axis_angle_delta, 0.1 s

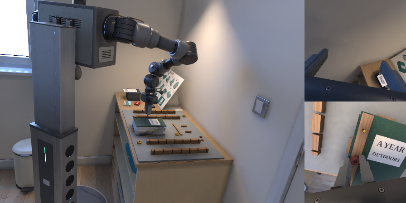R 370 -286 106, 0 0 -100, -36 -93 0, 18. L 585 342 434, 85 20 -49, 24 -97 2, 110. Base. Camera -857 -837 652, 87 37 -33, 43 -89 12

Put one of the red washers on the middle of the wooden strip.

right position: -0.1 0.0 -0.8; rotation: 0.38 -0.87 -0.33 0.1; gripper: 0.0
left position: -0.1 0.0 0.1
base: 0.0 0.0 0.0
